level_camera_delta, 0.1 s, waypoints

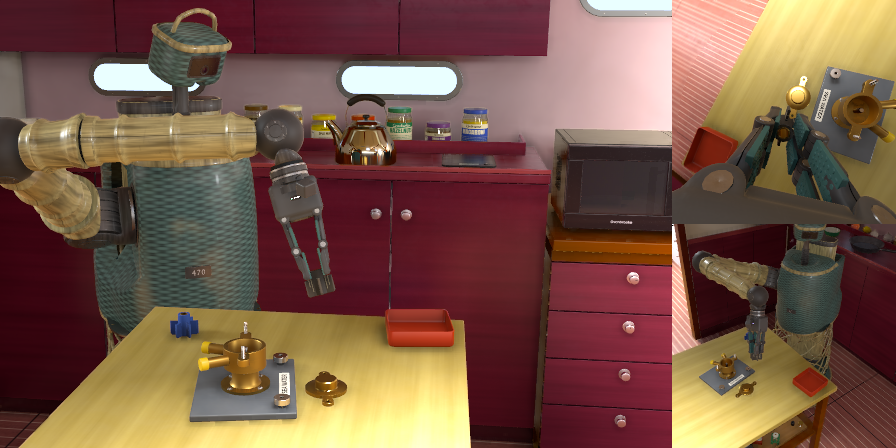R -35 423 1386, 27 92 -28, -96 25 -10, 19. Base. Camera 610, 0 24 97, 100 0 0

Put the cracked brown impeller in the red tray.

R544498535496500493481 B500500500
